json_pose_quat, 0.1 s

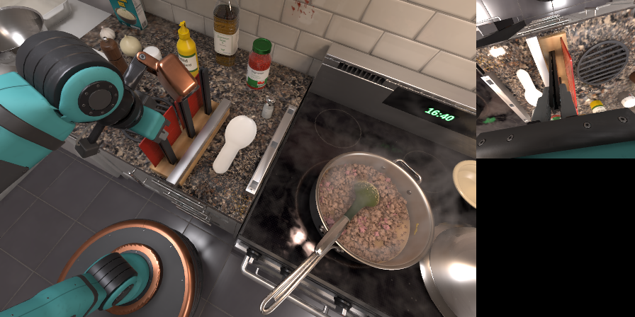R 457 -71 1093, 30 0 -95, 0 100 0, 15. Camera 297 -329 1512, 40 15 -90, 45 -89 5
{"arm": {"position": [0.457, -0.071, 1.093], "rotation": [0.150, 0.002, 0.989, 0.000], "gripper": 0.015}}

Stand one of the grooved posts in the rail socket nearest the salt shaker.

{"arm": {"position": [0.459, -0.072, 1.127], "gripper": 0.000}}
